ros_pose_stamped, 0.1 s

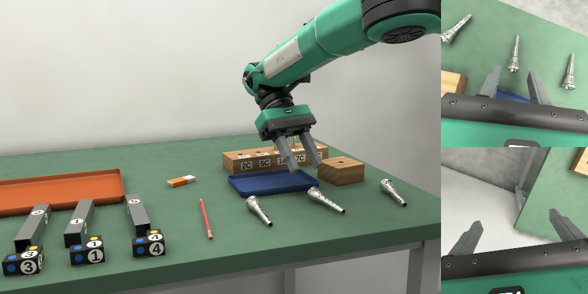R 666 -28 267, 2 3 -100, 8 100 4, 110. L 543 451 66, -62 26 -74, 40 92 -1, 44. Camera 140 1192 319, 62 -75 -25, -78 -63 -3
right_pose: {position: {x: 0.6664, y: -0.0276, z: 0.2675}, orientation: {x: 0.041, y: 0.999, z: 0.017, w: 0.008}}
right_gripper: {position: 0.1100}
left_pose: {position: {x: 0.5426, y: 0.4511, z: 0.0661}, orientation: {x: -0.192, y: -0.914, z: -0.068, w: 0.351}}
left_gripper: {position: 0.0440}

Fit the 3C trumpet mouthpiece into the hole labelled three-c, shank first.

right_pose: {position: {x: 0.6668, y: -0.0276, z: 0.2670}, orientation: {x: 0.041, y: 0.999, z: 0.017, w: 0.008}}
left_pose: {position: {x: 0.5574, y: 0.4739, z: 0.0667}, orientation: {x: -0.207, y: -0.910, z: -0.077, w: 0.352}}
